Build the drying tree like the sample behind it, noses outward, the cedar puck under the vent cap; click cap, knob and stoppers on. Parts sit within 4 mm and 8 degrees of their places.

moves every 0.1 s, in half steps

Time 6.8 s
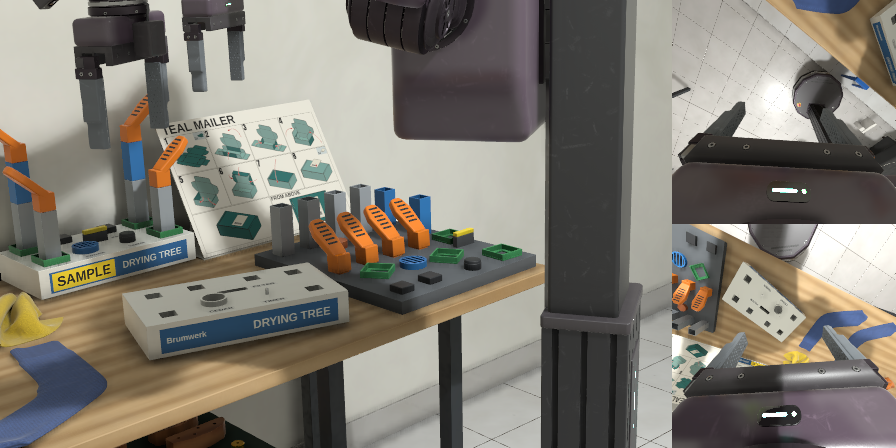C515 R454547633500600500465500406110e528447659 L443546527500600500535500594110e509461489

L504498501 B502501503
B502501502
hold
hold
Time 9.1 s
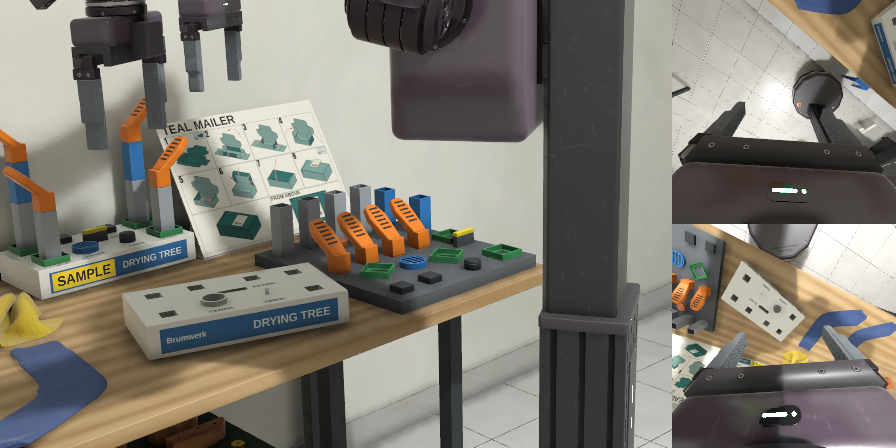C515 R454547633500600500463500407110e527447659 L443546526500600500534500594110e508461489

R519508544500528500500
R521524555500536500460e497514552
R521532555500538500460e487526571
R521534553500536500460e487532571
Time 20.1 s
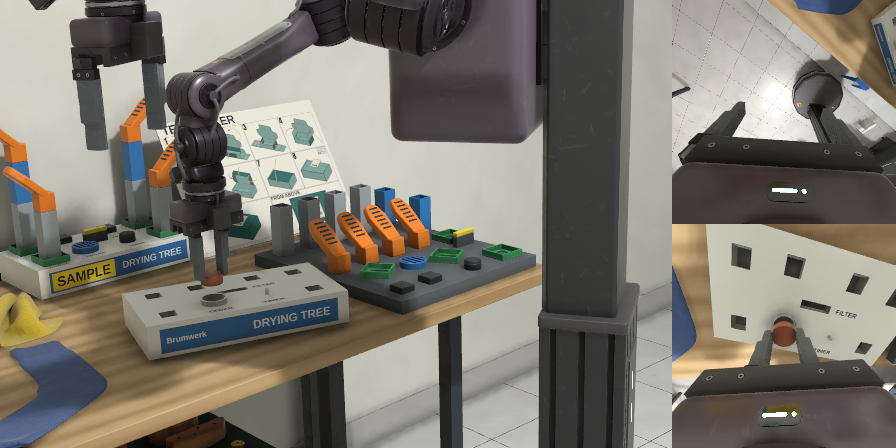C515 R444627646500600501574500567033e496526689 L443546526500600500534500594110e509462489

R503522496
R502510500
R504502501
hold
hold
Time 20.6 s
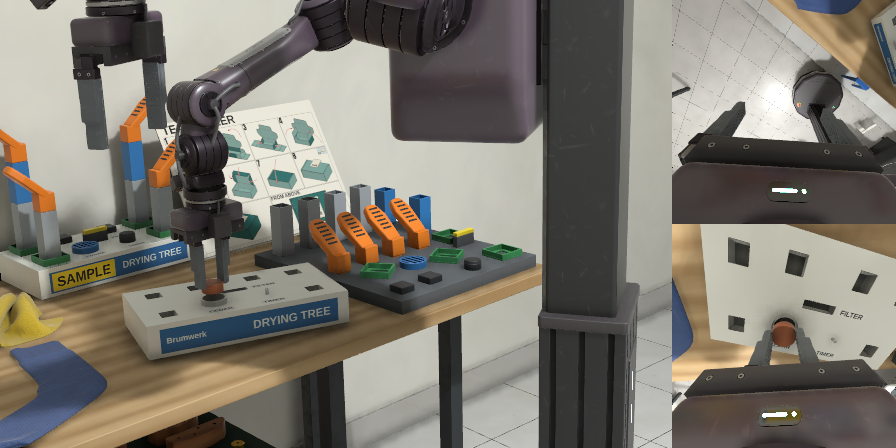C515 R444629645500600500574500567033e496528688 L443546526500600500534500594110e509462489

hold
hold
R503500505
hold
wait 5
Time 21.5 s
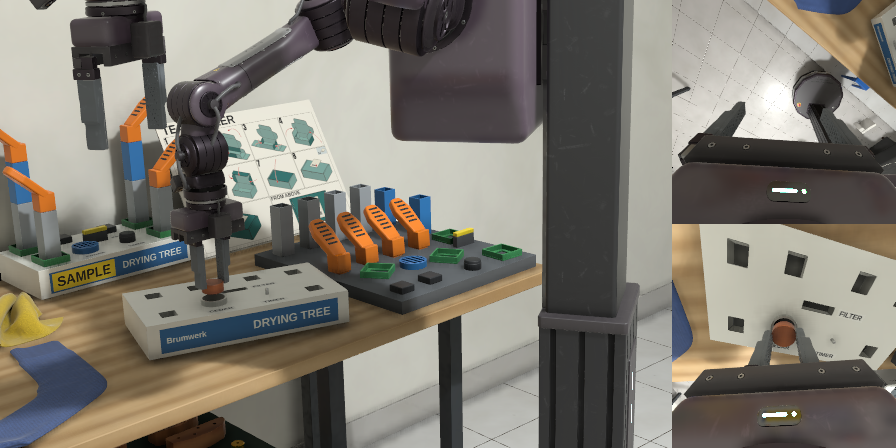C515 R444629646500600500574500567033e496528688 L443546526500600500534500594110e509462489

R504506503
R504512503
R502516500
R502514500
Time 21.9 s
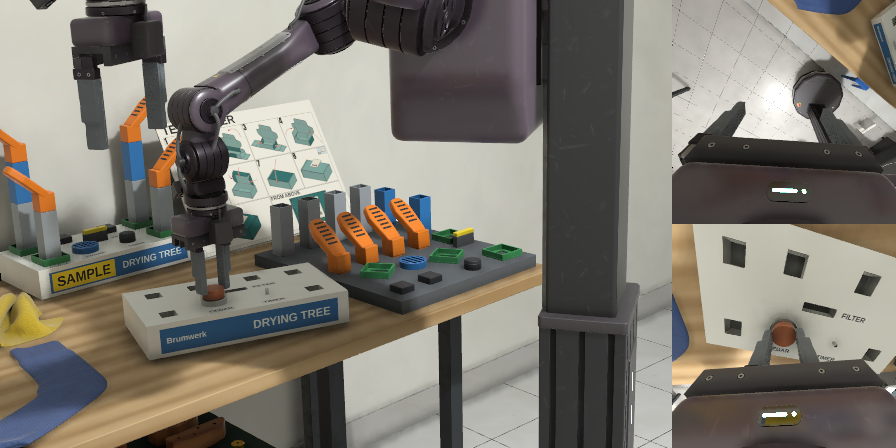C515 R444632646500600500574500567033e496529687 L443546526500600500534500594110e509462489

R502508500
hold
hold
R504502501
R504506501
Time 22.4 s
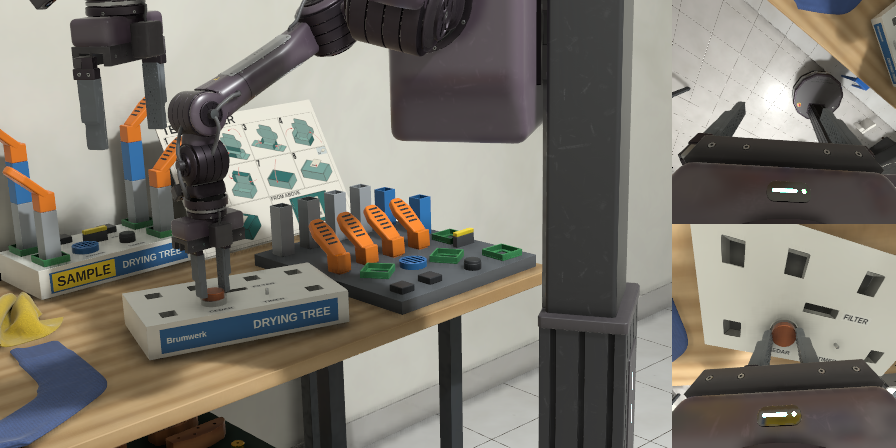C515 R444633646500600500574500567033e496530687 L443546526500600500534500594110e509462489

hold
R502500502
hold
hold
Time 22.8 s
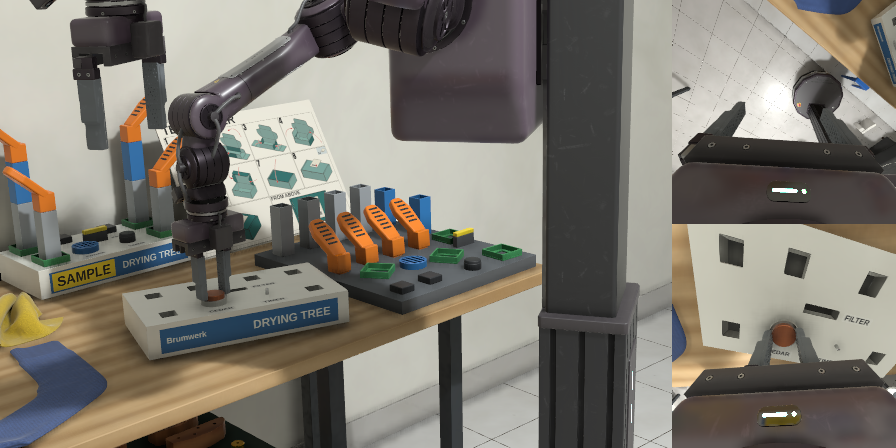C515 R444634646500600500574500567033e496530687 L443546526500600500534500594110e509462489

R502498500500500500511
hold
hold
hold
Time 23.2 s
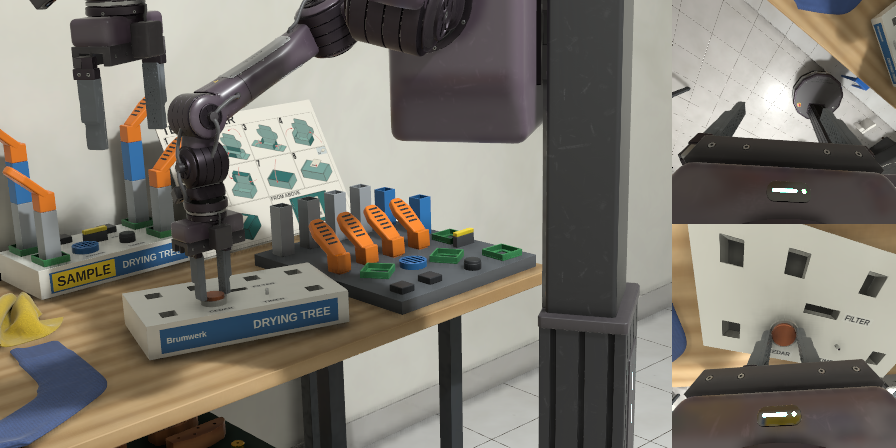C515 R444634646500600500574500567035e496530686 L443546526500600500534500594110e509462489

hold
hold
R506496503
R518486513
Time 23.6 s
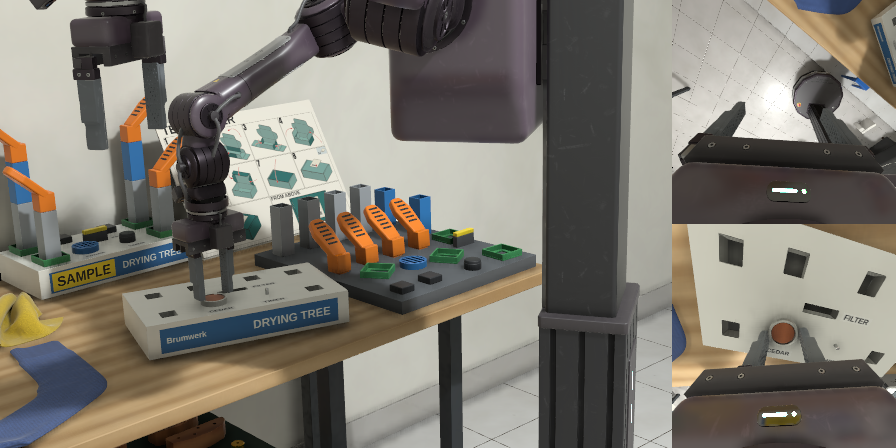C515 R445633646500600500574500567044e496530687 L443546526500600500534500594110e509462489

R534476526500498500519
R555478542498494500500e535478555
R573488556498492500500e549478566
R582494563500492500500
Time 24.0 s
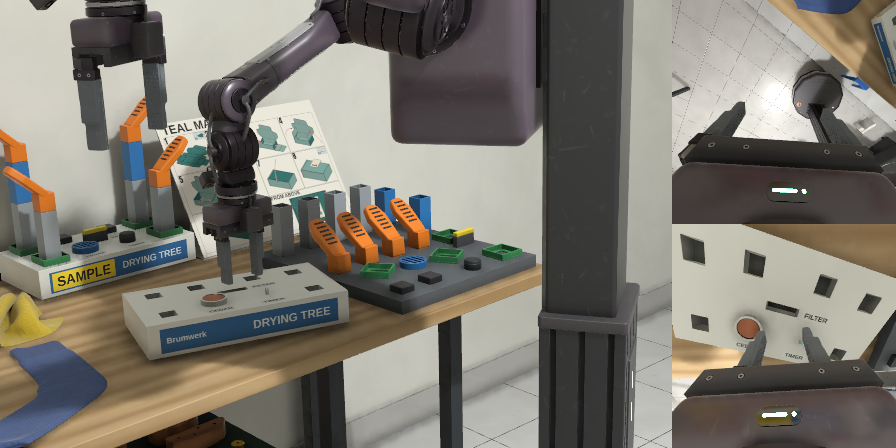C515 R457630657500600500571500570060e504526699 L443546526500600500534500594110e509462489

R580496563500492500500
R580498561500490500500
R580496563500490500500
R580496563500490500500
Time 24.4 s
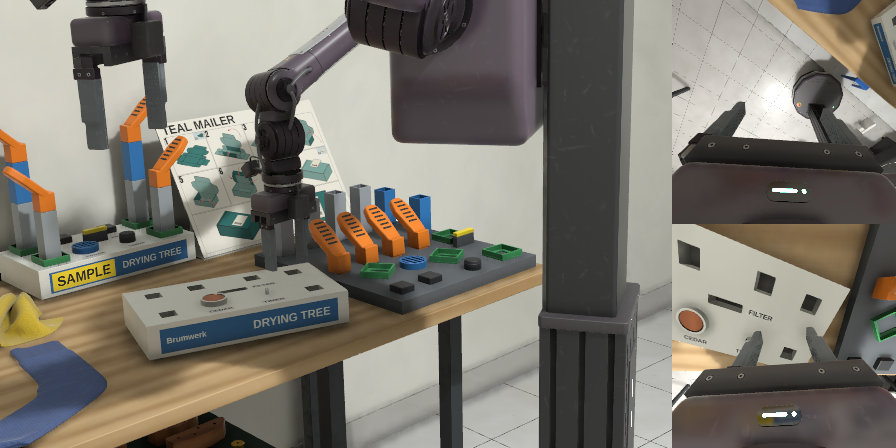C515 R475629671499600500566500575063e521523712 L443546526500600500534500594110e509462489

R578498563500490500500
R580498563500490498500e585484536
R580498561500492498500e586486528
R578496561500492500500e595486523
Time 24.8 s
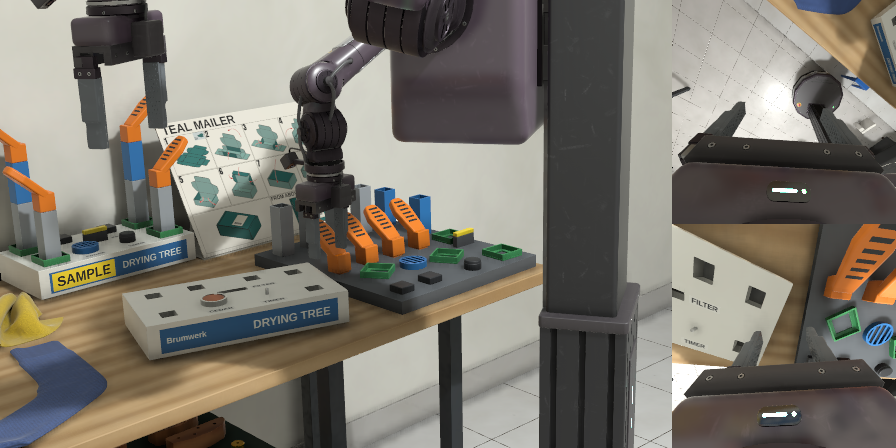C515 R490628683500600500561500579063e541520720 L443546526500600500534500594110e509462489

R580496563500490500500
R580496563500490500500
R578498561500490500500
R579502559500490500500
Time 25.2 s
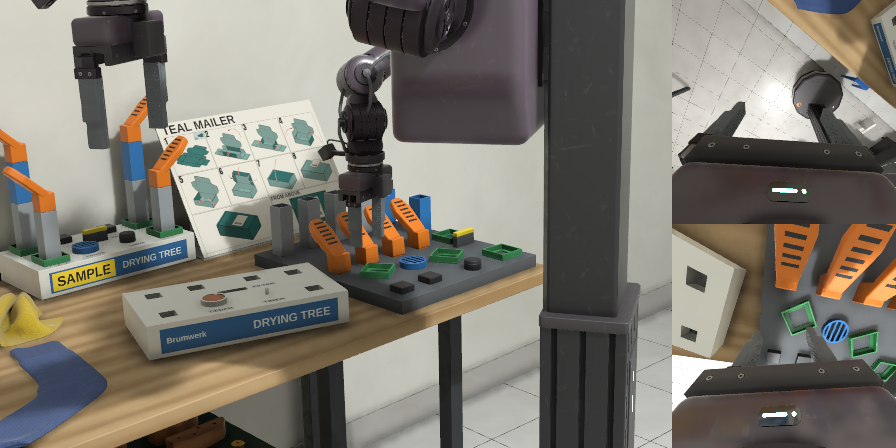C515 R508628697499600500555501584063e566518722 L443546526500600500534500594110e509462489

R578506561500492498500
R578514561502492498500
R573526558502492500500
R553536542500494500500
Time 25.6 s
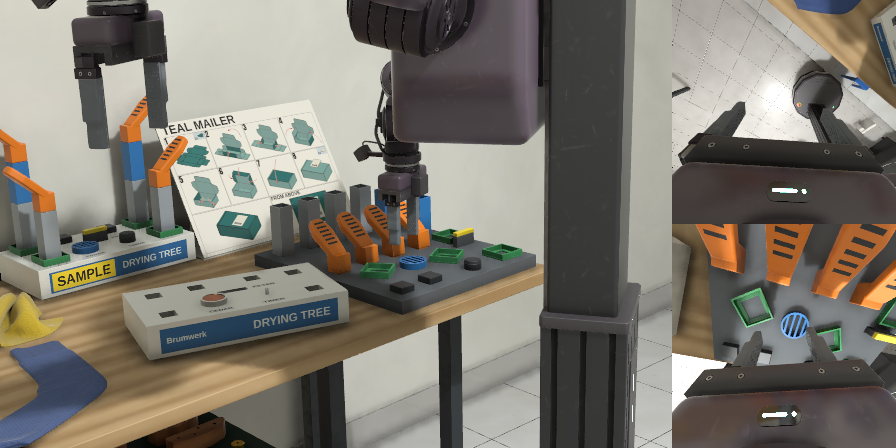C515 R526633711500600500549500587063e585518717 L443546527500600500534500594110e508462489

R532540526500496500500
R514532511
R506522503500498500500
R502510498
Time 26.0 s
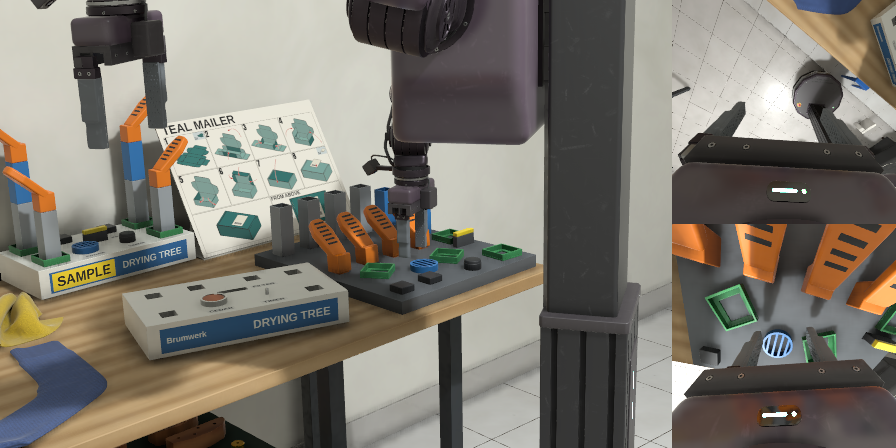C515 R529639714500600500547500588063e584518718 L443546527500600500534500594110e508462489

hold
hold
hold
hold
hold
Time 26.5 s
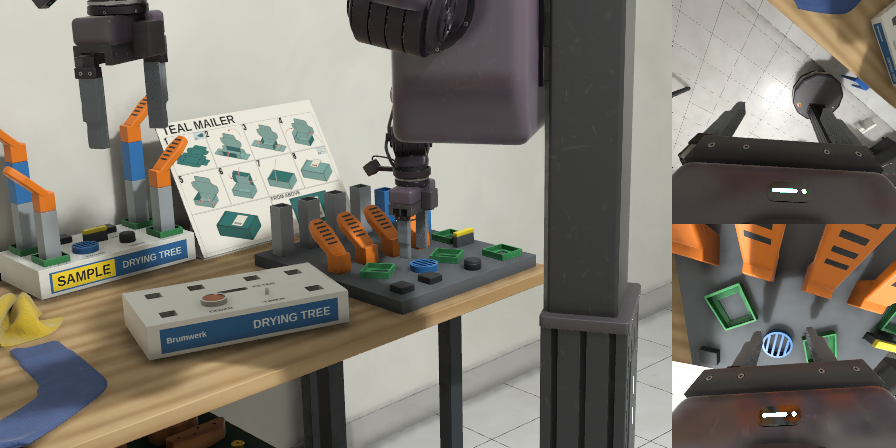C515 R529639714500600500547500588063e584518718 L443546527500600500534500594110e508462489

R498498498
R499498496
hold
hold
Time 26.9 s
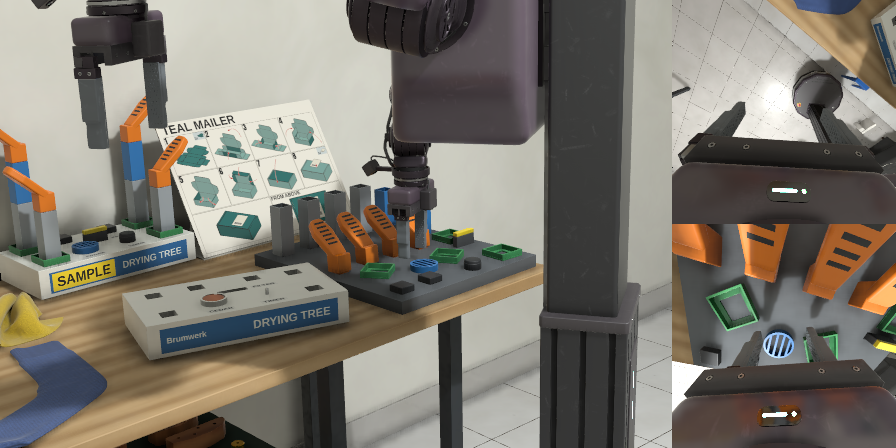C515 R529639713500600500547500588063e583518718 L443546527500600500534500594110e508462489

hold
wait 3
R505490495500508500500
R508478491500518500500
R510470488502526500500
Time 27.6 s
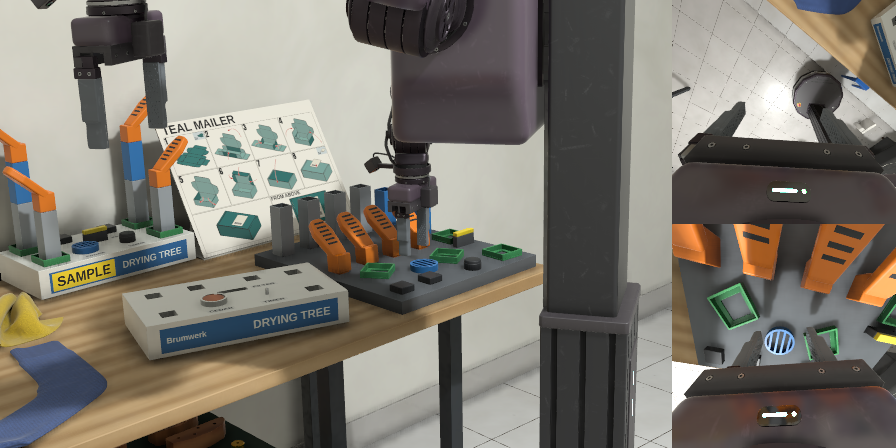C515 R530637712500600500553500585063e586518717 L443546527500600500534500594110e508462489

R511466486500532500496
R511466486500534500500
R511472486500534500500
R513488486500534500500
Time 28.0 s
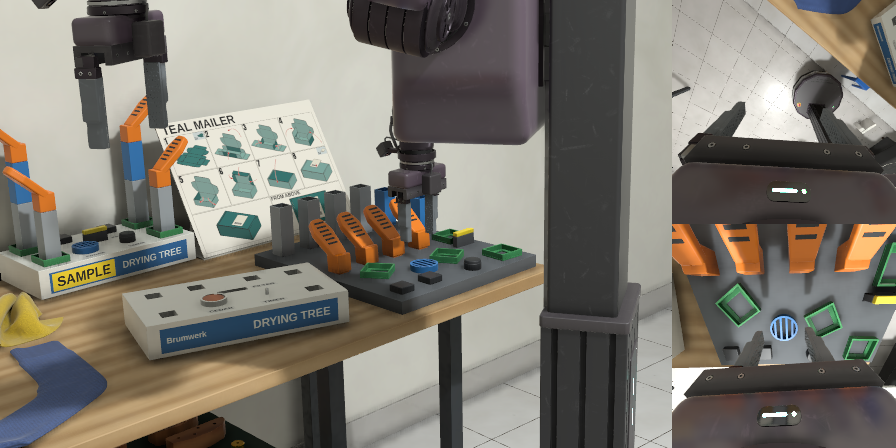C515 R532630710500600500573500569059e592517714 L443546526500600500534500594110e508462489

R511504486500534500500
R508522489500534500500
R505532495500532500500
R505532497500526500500
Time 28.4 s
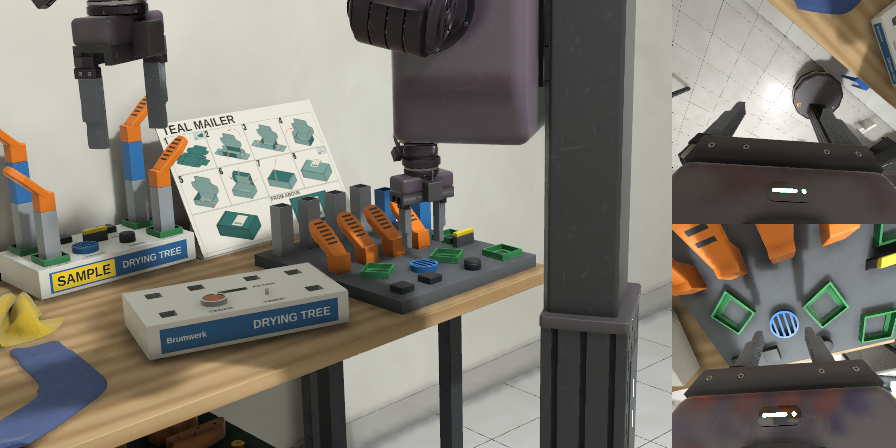C515 R533633708500600500587500550059e590517715 L443546526500600500534500594110e508462489

R502526498500520500500
R502518498500514500500
R502512498
R502506498500502500500
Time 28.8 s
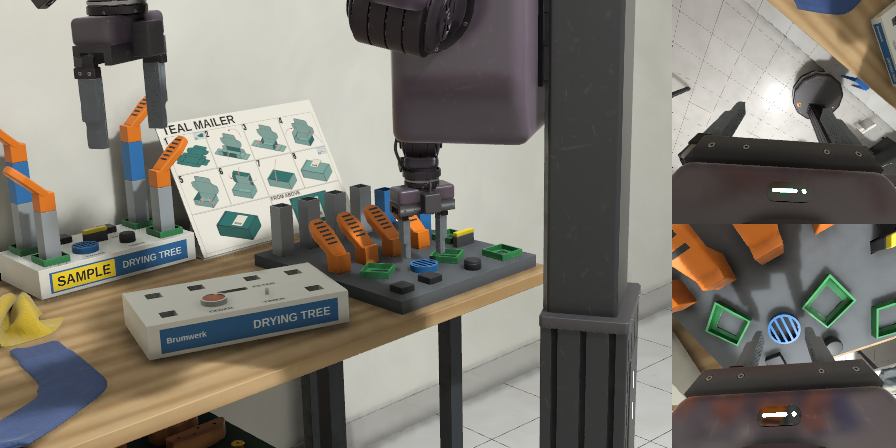C515 R533639707500600500593500538059e587517716 L443546527500600500534500594110e508462489

hold
hold
hold
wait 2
R500510498
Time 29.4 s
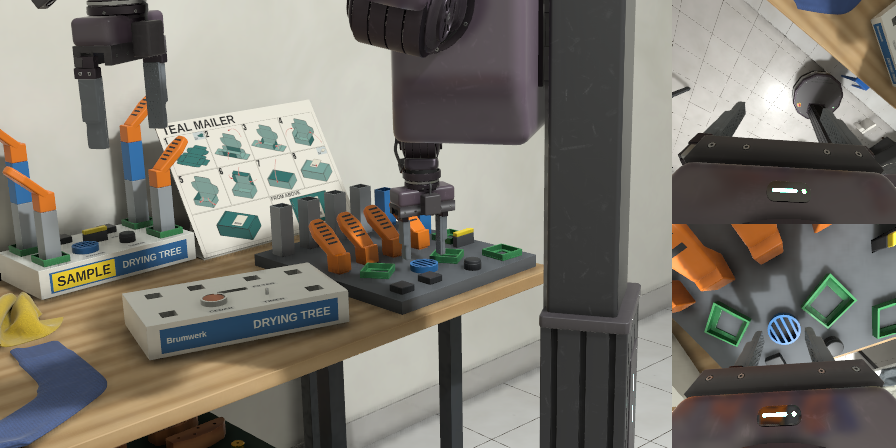C515 R533639707500600500593500537059e587518717 L443546527500600500534500594110e508462489

R500522500
R502524500
R502520498
R502512498
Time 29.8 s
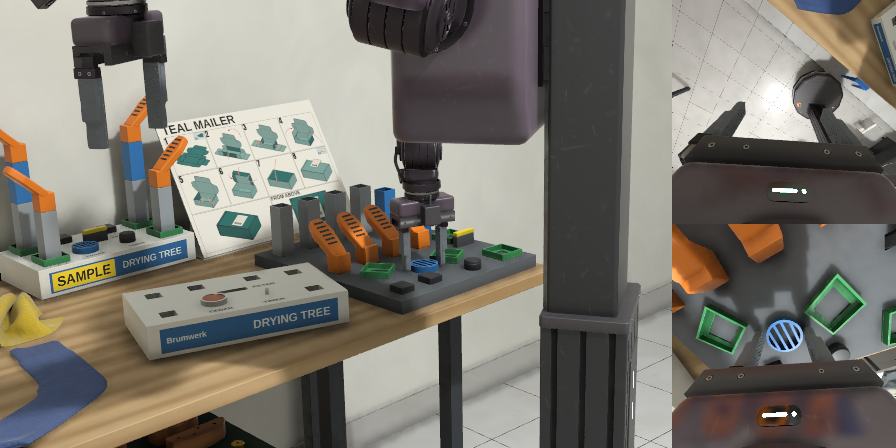C515 R533645707500600500593500537059e582519718 L443546527500600500534500594110e508462489

hold
hold
R500498498500500500460
R500498498500500500460
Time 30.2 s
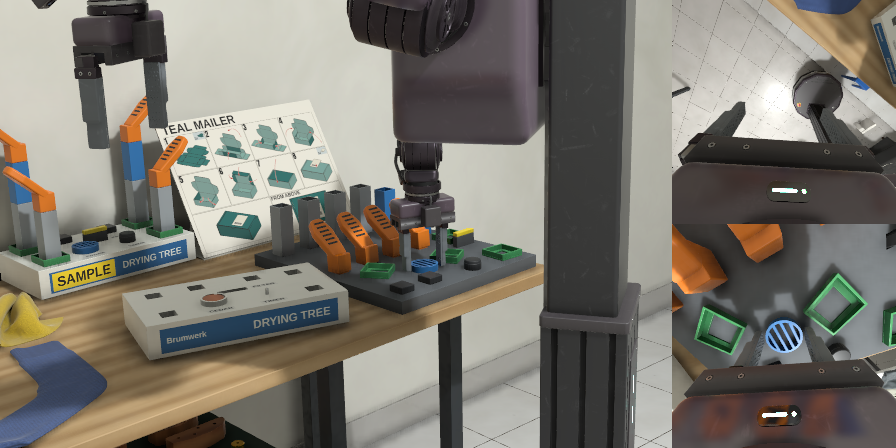C515 R533645707500600500593500537059e582519718 L443546527500600500534500594110e508462489

R500498500500500500460
R502498500500500500460
R502498498500500502490
R502498498500500502490
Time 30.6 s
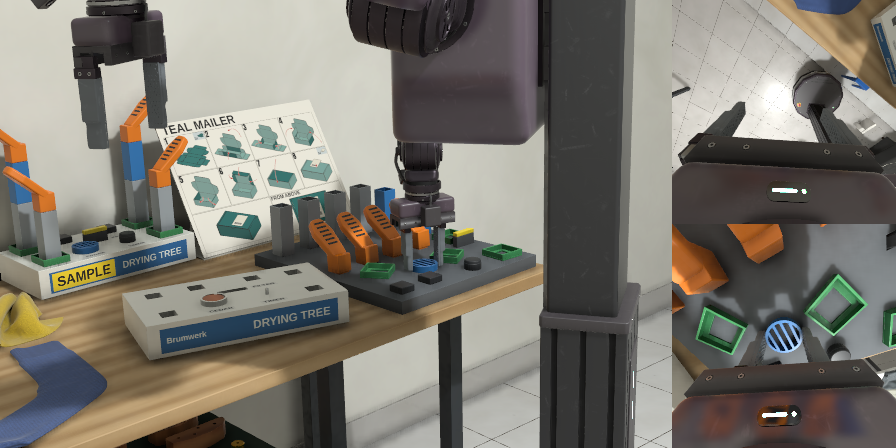C515 R533645707500600500593500537051e582519718 L443546527500600500534500594110e508462489

R500496498500500500490
R495476495502496500500
R484454487502488500500
R463444471500480500500
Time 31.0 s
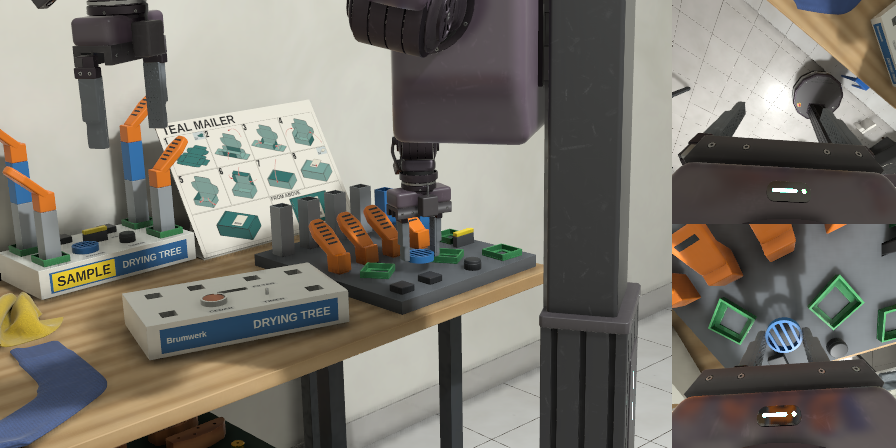C515 R531638706499600500590500543051e585518717 L443546527500600500534500594110e508462489

R439446455500474500500
R425458444500472498500
R417470440500470498500
R415480440500468500500
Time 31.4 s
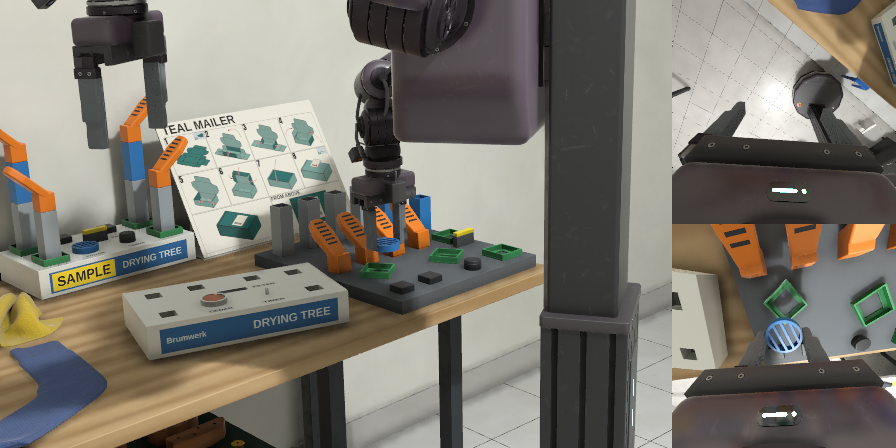C515 R513630694500600500578500562051e572519721 L443546527500600500534500594110e508462489

R417484440500466500500
R417484440500466500500
R418484438500466500500
R418486438500466500500
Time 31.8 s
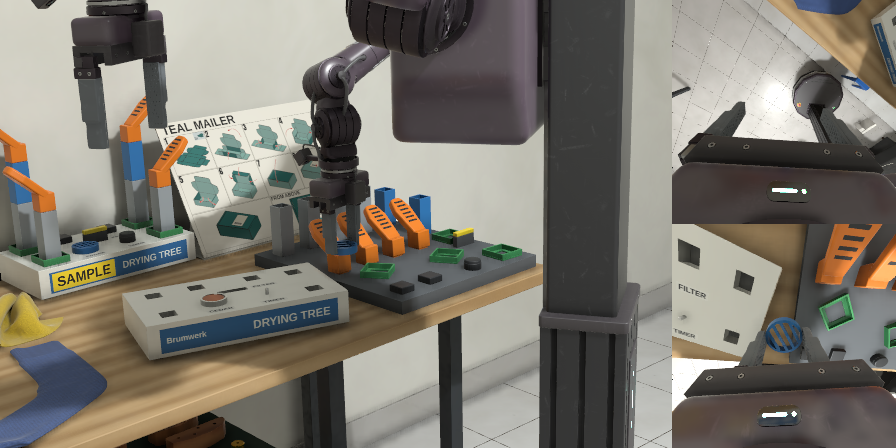C515 R494626680500600501559499581051e548522721 L443546526500600500534500594110e509462489

R415486440500466502500
R417486440500464502500
R417486440500464500500
R417484440500466500500
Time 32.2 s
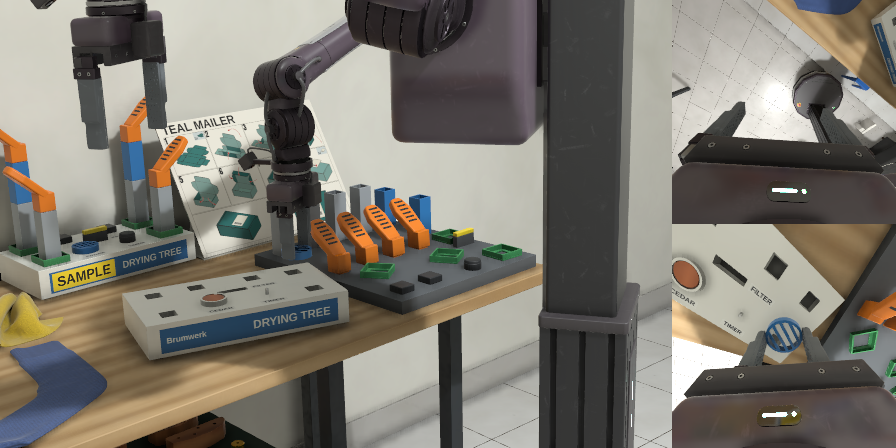C515 R475624667500600500535500594051e525523714 L443546526500600500534500594110e509462489

R417484440500468500500
R417488442500468502500
R417492442500468502500
R417502442500470502500
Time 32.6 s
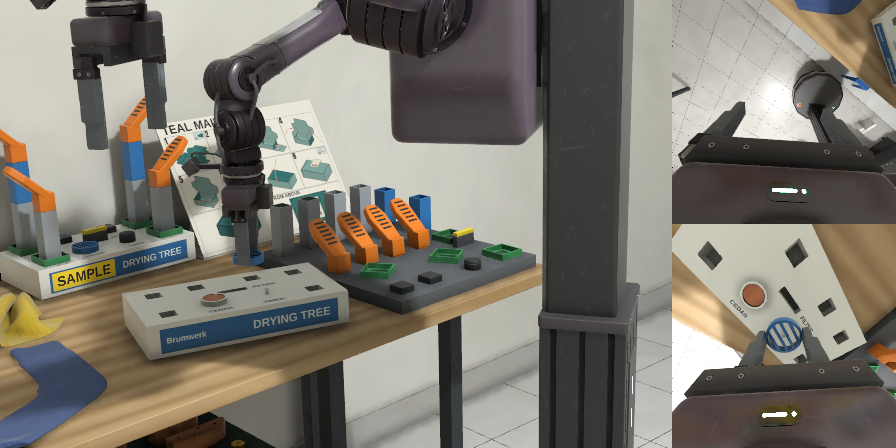C515 R456622654500600500511500599051e507523702 L443546526500600500534500594110e509462489

R422514445500472500500
R442530459500478500500
R466538476500484502500
R487534492500490502500
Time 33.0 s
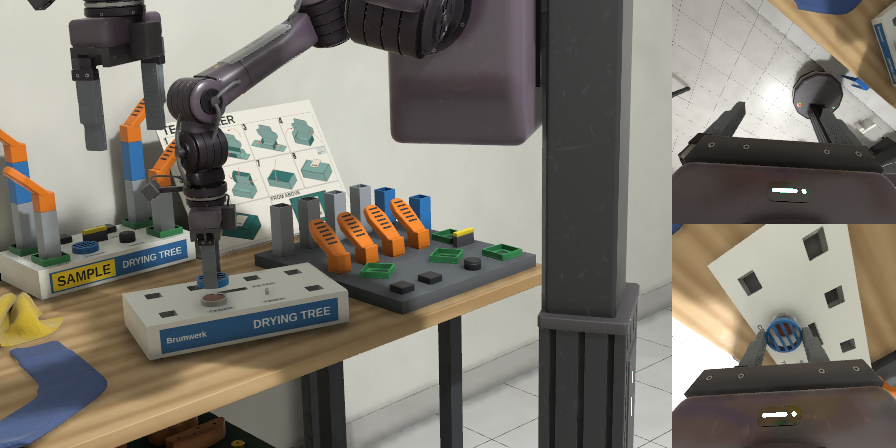C515 R444628646500600500496500600051e496526688 L443547526500600500534500594110e509462489

R498522500
R502510500500498502500
hold
hold
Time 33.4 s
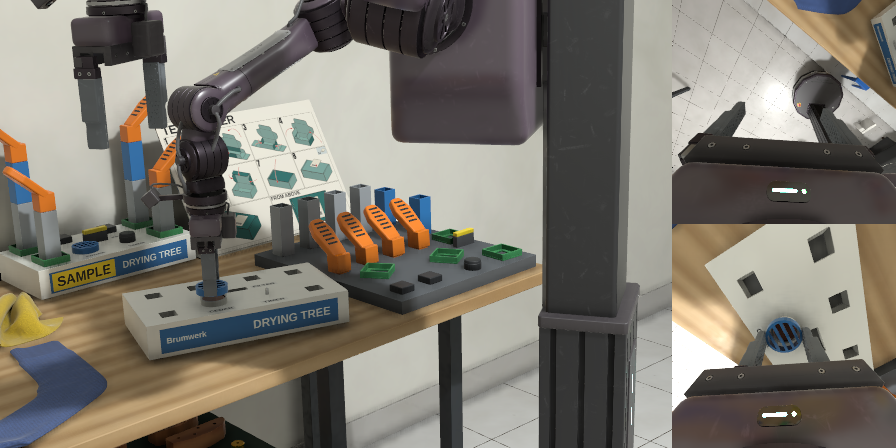C515 R444631645499600500494500600051e495528687 L443546526500600500534500594110e509462489

R504498503
hold
hold
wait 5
R504500503
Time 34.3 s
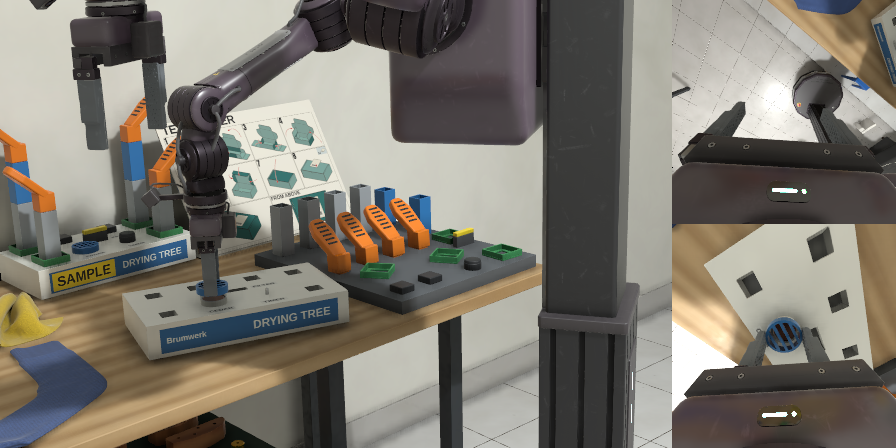C515 R444631646500600500494500600051e496528687 L443546526500600500534500594110e509462489

hold
hold
R504498501
hold
R504498501498500500500
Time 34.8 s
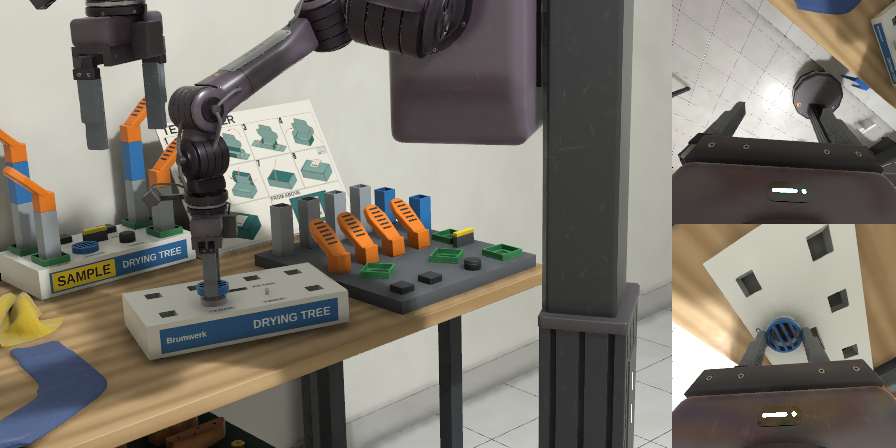C515 R444631646500600500494500600051e496528687 L443546526500600500534500594110e509462489

R504504503488500500500
R503508505480500498500
R501508506484500499500
R502506502
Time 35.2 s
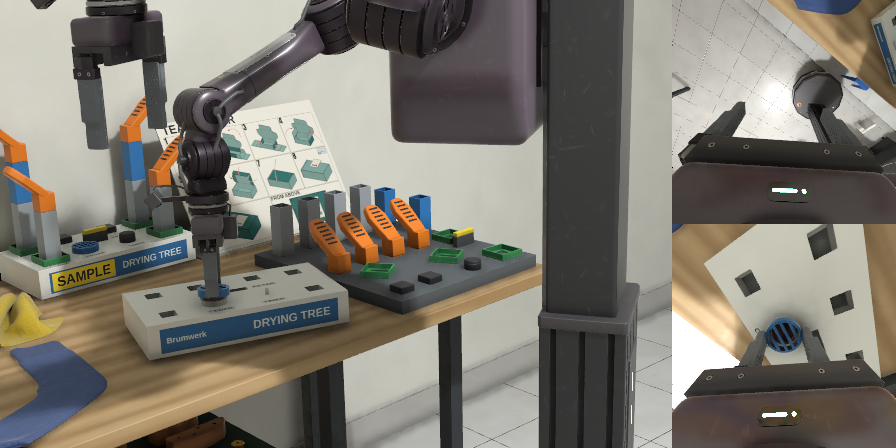C515 R444633646501600490494510599051e498529691 L443546526500600500534500594110e509462489

R503504496
R503502494502500500500
R503504496512500500500
R502508498520500502500
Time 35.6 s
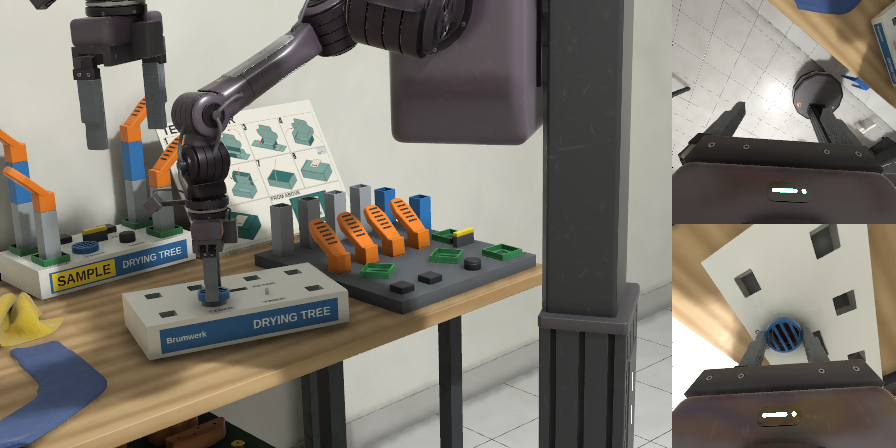C515 R444634646500600496494504600051e497530689 L443546526500600500534500594110e509462489

R502512500516500503500
R504518503
R504522501
R504526503
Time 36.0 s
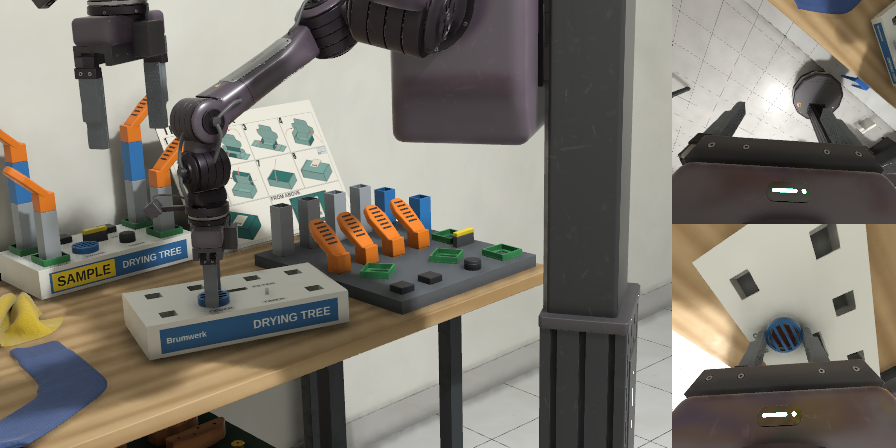C515 R444636646499600500494499600051e495531686 L444546526500600500534500594110e509462489

R504528501
R504526501
hold
hold
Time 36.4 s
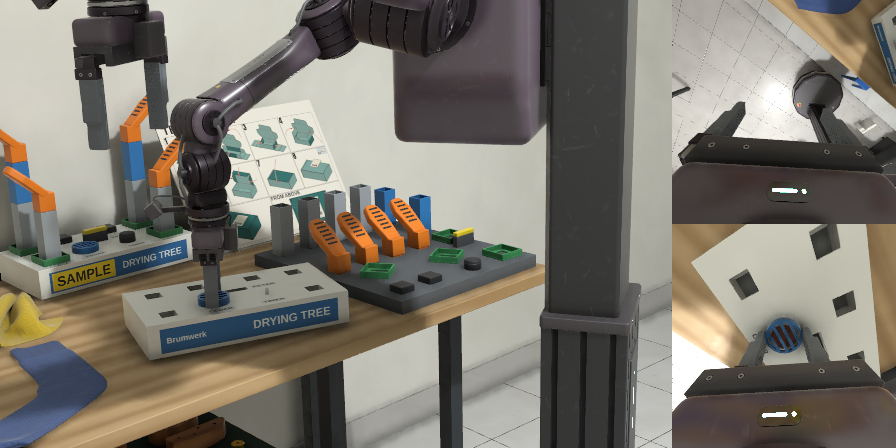C515 R444636646499600501494499600051e495531685 L443546526500600500534500594110e508462489

R504512501
R504500501
R504496501
R504492501
